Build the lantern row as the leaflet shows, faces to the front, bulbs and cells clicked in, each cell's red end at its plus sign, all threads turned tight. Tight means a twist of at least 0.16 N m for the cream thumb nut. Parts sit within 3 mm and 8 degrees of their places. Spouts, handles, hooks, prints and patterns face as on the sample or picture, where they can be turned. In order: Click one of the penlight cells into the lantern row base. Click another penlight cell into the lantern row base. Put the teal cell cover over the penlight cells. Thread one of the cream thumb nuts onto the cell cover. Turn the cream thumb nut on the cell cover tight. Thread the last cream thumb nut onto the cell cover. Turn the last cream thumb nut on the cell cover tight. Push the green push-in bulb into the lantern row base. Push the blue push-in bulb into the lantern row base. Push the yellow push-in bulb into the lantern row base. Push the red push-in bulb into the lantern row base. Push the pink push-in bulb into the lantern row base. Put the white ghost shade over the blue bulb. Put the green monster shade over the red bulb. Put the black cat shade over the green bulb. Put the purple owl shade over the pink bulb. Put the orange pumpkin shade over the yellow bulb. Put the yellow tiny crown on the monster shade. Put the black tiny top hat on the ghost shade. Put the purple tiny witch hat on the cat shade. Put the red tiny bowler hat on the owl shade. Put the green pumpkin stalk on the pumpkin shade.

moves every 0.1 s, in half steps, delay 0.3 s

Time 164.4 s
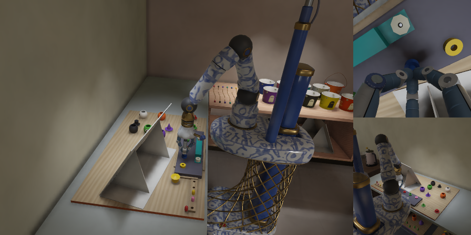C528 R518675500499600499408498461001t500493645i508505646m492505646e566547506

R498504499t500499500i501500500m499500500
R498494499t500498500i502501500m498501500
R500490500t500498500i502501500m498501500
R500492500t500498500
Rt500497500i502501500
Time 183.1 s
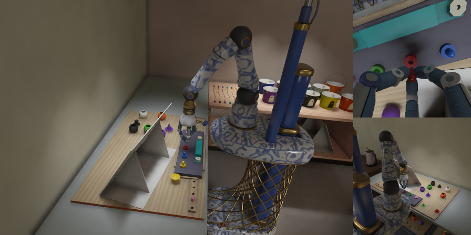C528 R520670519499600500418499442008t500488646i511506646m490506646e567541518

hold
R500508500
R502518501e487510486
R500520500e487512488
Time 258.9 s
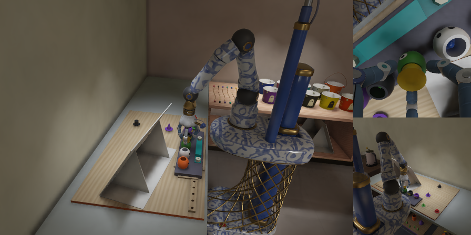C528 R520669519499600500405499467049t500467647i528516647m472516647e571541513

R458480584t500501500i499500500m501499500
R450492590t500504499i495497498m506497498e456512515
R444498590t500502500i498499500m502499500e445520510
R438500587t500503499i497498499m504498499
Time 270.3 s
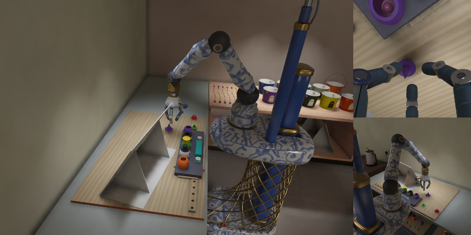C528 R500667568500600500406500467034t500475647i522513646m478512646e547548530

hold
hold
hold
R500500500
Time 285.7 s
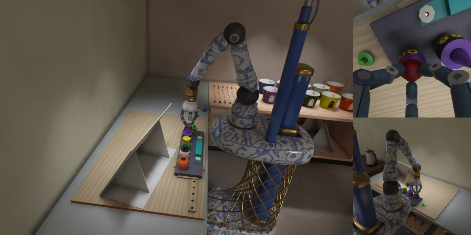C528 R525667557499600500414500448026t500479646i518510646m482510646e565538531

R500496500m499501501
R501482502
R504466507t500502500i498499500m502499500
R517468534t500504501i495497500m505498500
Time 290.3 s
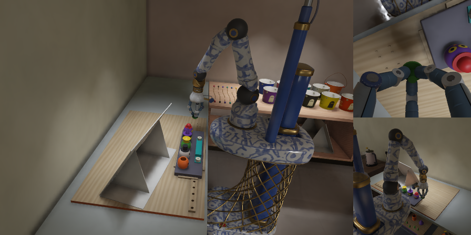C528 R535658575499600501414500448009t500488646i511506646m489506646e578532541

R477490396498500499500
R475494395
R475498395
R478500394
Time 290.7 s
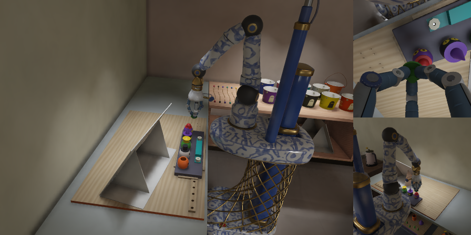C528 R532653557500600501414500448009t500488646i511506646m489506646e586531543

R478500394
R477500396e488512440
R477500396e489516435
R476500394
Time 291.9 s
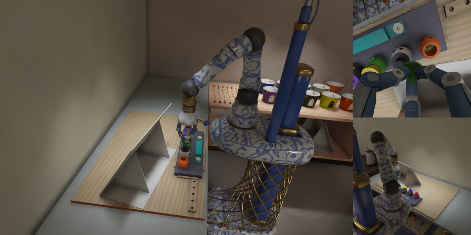C528 R517652490500600501414500448009t500488646i511506646m489506646e580540509

R498522499
hold
hold
hold
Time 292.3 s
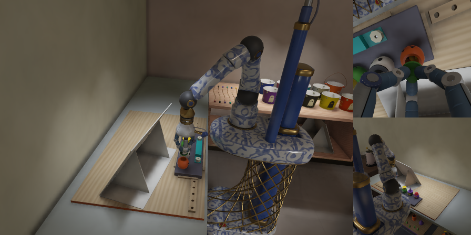C528 R515661481500600501415500448009t500488646i511506646m489506646e576547500

R502510501
R502522501
R500524500
R500520500
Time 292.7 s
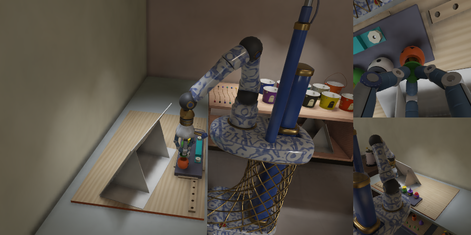C528 R515662482500600500414500448009t500488646i511506646m489506646e575547500

R500516500
R500512500
hold
R501502502
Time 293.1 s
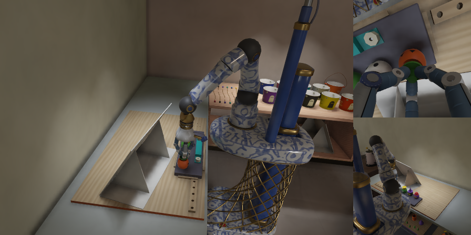C528 R516667481500600500414500448009t500488646i511506646m489506646e573549498

hold
R500500500
Rt500505498i495497498m505497498
R500498500t500502499i498499499m502499499
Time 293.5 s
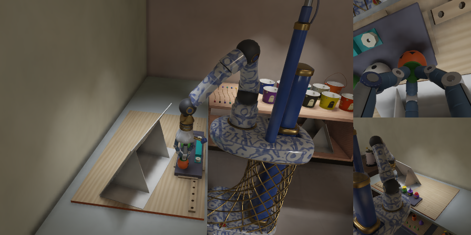C528 R516669482500600500414500448009t500488646i511506646m489506646e573549498

Rt500499500i501500500m499500500
R500498500t500499500i501501500m499501500
R500496500t500498500i501501500m499501500
R500494500t500498500i502501500m498501500
R500494500t500496500i503502500m497502500
R500496500t500496500
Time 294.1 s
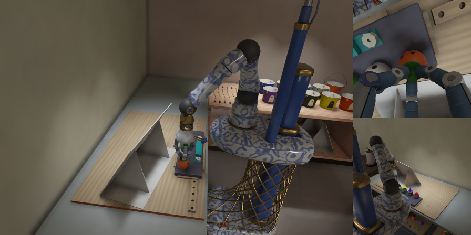C528 R516668482500600500414500448012t500487646i513507646m487507646e573549498

Ri502501500
R500498500t500498500i502501500m499501500
Rm499501500
hold
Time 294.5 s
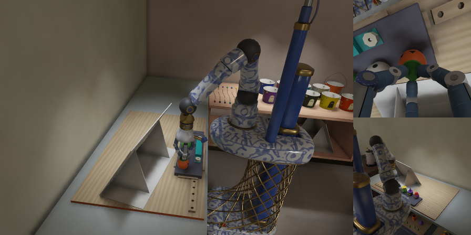C528 R516667482500600500414500448020t500482646i515509646m484509646e573549498

hold
R500484500
R500466500
R502446501
R502430501t500497500i503501500m497502500
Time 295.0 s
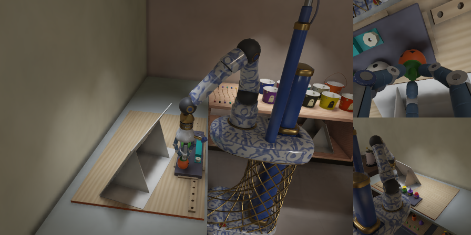C528 R516666481500600500414500448022t500481646i517510646m483510646e574548499

R508418500500500500500t500491500i508504500m492504500e538470536
R515416500t500490500i508505500m492505500e541470539
R519420497e534472541
R518432497e527476539
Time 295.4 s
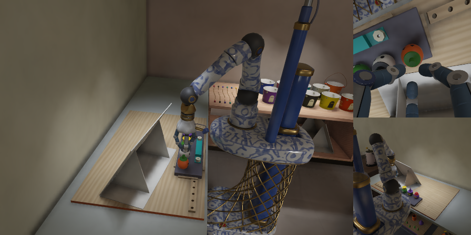C528 R516651481499600499414499448029t500477646i520511646m481511646e580542505

R511450499e517484528
R506466500e512490518
R504484499500500500500
hold
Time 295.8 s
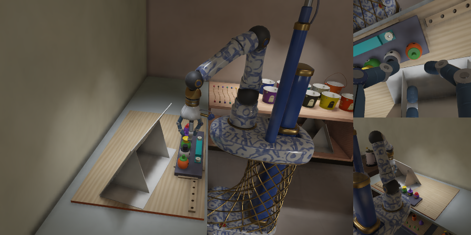C528 R520637481499600499414499448042t500470646i525515646m475515646e586537514

hold
hold
hold
hold
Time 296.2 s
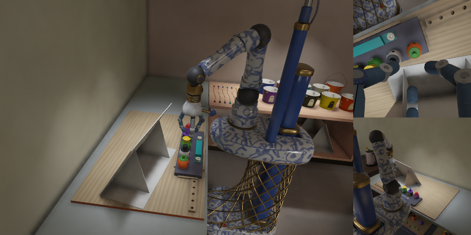C528 R521635481499600499414499448042t500470646i525515646m475515646e587536515

hold
hold
hold
hold
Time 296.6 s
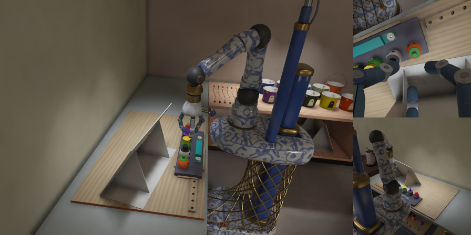C528 R521635481499600499414499448042t500470646i525515646m475515646e586536515

hold
hold
hold
hold
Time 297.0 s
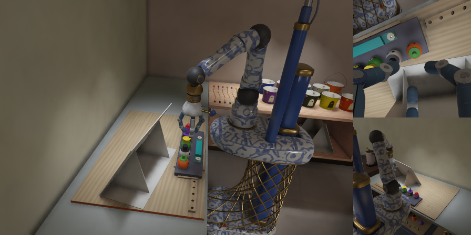C528 R521635481499600499414499448042t500470646i525515646m475515646e586536515

done
